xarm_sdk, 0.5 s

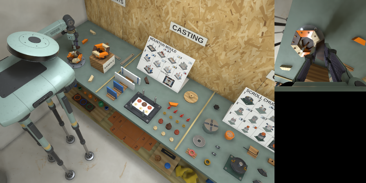R 545 277 134, 0 0 -100, 87 50 0, 23. Base. Camera -206 -911 1318, 49 34 -81, 62 -78 5
arm.set_servo_cartesian([545.2, 277.4, 133.7, 179.9, 0.1, 120.0])
arm.set_gripper_position(160)
base.move(0.0, 0.0, 0.0)

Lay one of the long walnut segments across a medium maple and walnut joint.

arm.set_servo_cartesian([544.9, 276.6, 120.8, 179.9, 0.1, 120.0])
arm.set_gripper_position(94)
base.move(0.0, 0.1, 0.0)
